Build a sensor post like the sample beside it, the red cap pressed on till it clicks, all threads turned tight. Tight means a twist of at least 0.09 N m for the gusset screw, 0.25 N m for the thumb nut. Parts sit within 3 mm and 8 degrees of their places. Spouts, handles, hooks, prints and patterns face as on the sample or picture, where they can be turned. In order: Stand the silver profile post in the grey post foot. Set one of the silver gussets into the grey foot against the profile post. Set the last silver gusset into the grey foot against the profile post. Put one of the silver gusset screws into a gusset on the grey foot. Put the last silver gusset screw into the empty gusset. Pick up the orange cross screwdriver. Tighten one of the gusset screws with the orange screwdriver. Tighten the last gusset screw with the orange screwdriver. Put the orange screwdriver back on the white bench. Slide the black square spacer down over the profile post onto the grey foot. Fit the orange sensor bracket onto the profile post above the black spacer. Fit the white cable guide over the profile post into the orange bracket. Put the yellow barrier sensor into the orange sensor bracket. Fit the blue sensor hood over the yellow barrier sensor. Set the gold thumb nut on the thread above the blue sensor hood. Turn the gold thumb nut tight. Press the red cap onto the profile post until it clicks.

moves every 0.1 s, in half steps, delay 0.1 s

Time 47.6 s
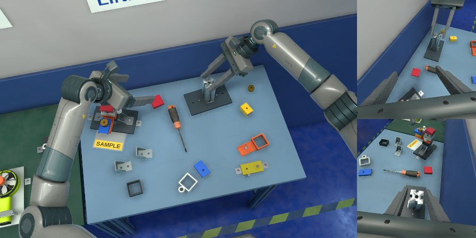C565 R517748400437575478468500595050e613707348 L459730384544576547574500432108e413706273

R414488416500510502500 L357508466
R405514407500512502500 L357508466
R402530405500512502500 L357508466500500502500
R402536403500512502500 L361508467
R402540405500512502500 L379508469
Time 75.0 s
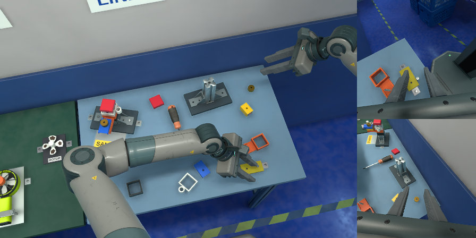C565 R566734407440576525538500592042e664709334 L555769325560579486478500402043e437697305

L498508498
hold
hold
hold
L500502498500500500475
L498506500
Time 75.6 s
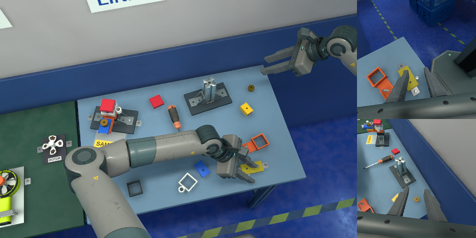C565 R566734407440576525538500592042e664709334 L555771324560579486478500403043e437698305

L498512500
L498516500
L498522500
L498526498
L498522498
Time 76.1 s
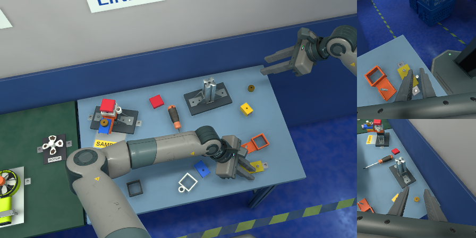C565 R566734407440576525538500592042e664709334 L555774325560579486477500403018e438699305

hold
hold
L500500498
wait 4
L498498498502500498482
hold
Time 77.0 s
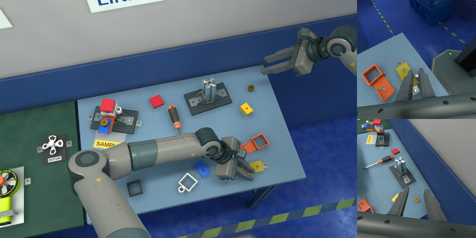C565 R566734407440576525538500592042e664709334 L555777325560579486478500403018e438701304

hold
L500498498500500500500
hold
hold
hold
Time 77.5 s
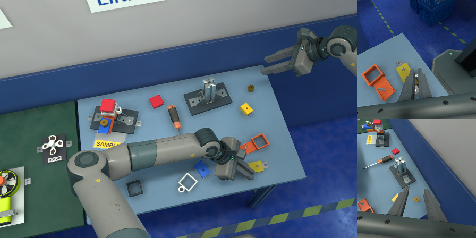C565 R566734407440576525538500592042e664709334 L555777325560578486477500403009e438701304

L498484498
L496470502
L486452517500496500500
L474444539500490500500
L454450571500484500500
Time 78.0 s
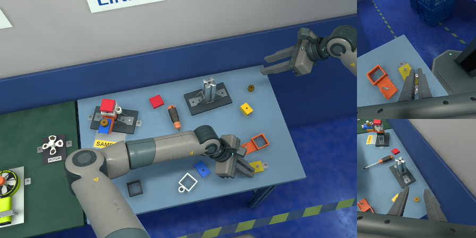C565 R566734407440576525538500592042e664709334 L554772326560579487478500402009e437699304

L435466596500478500500
L426480613500474500500e473478487
L421486620500472500500e477480489
L418488624502472500500
L418488624502472500500
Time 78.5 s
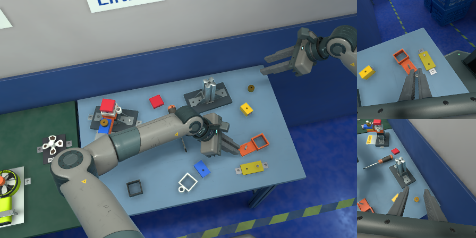C565 R566734407440577525538500592042e664709334 L541767346562578496494500400009e432694302

L416488624502470500500
L416488624502470500500
L416490624502470500500
L418490624502472500500
L418490624500472500500
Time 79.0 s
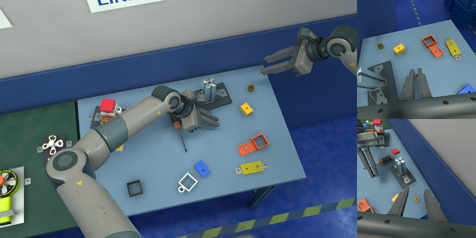C565 R566734407440577525538500592042e664709334 L525765372562578508513500401009e430692302

L418490622500472500500e527494525
L424500610502474500500
L435512598502476500500
L455530566
L476542534502490502500
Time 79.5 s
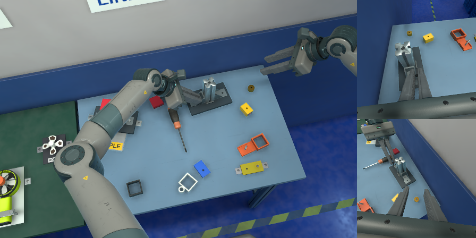C565 R566734407441577525538500592042e664709334 L510765395560578519530500405009e435692305

L491538511
L496524502
hold
hold
hold
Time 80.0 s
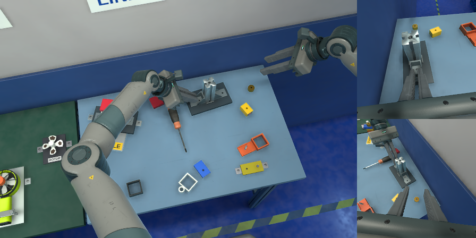C565 R566734407440577525538500592042e664709334 L508771398558579521533501406009e438695307

hold
L502500498
L502504498
L502508498
L502510498
L502512498
L502512498
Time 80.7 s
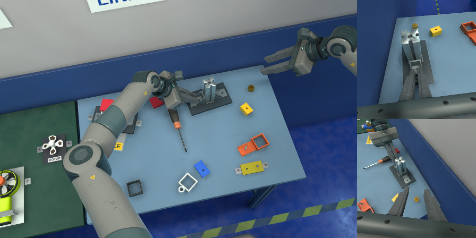C565 R566734407440577525538500592042e664709334 L508772398558579521533501406009e438696307

L500512498
L500512496
L498510496
hold
L500494498
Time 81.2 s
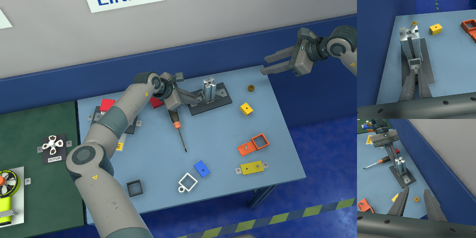C565 R566734407440576525538500592042e664709334 L508775398558579521533500406009e440697307

L500494498500500500500
hold
hold
hold
hold
L500494498500500498510
